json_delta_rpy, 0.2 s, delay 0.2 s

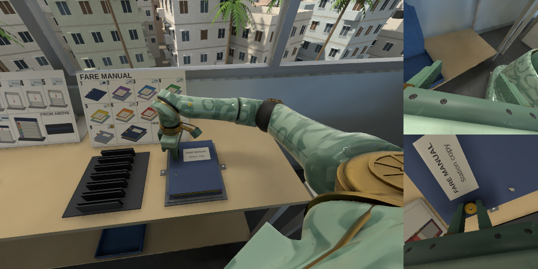R 514 -198 856, 0 0 -100, -73 69 0, 22. L 361 246 615, 21 -85 -48, -97 -25 1, 110. Base. Head -37 43. Camera 163 -50 1303, 58 -44 -69, -61 -80 0

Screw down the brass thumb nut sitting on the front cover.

{"right": {"position": {"x": 0.5, "y": 0.0, "z": 0.4}, "rotation": {"roll": 0.0, "pitch": 0.0, "yaw": 19.4}, "grip": 0.34}}
